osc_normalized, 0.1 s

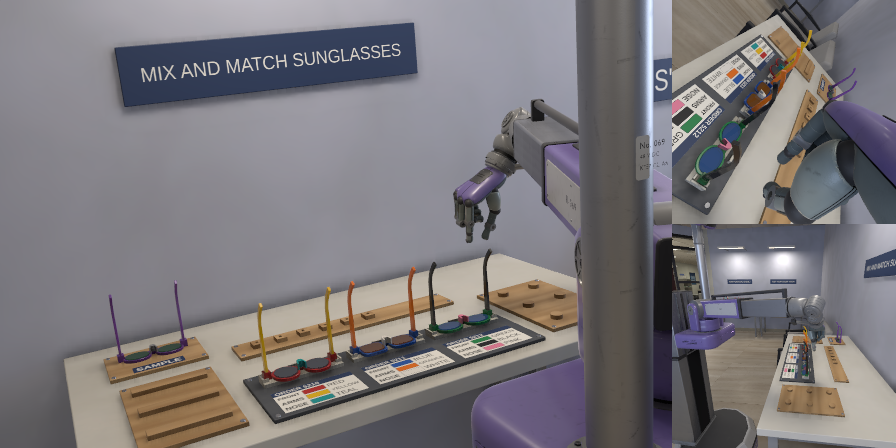R 700 -195 172, 12 1 -99, 1 100 1, 7, tips 15 29 122, 15 66 123, 6 36 86, -8 32 77, -18 32 69. Base. Camera -443 560 534, 91 -36 -22, -39 -92 -10

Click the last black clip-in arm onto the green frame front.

[0.061, 0.006, 0.035, 0.000, 0.000, 0.000, 0.60, 0.000, -0.022, 0.000, 0.000, 0.020, 0.000, 0.000, 0.000, 0.000, 0.000, 0.000, 0.000, 0.000, 0.000, 0.000, 0.000, 0.000, 0.000]
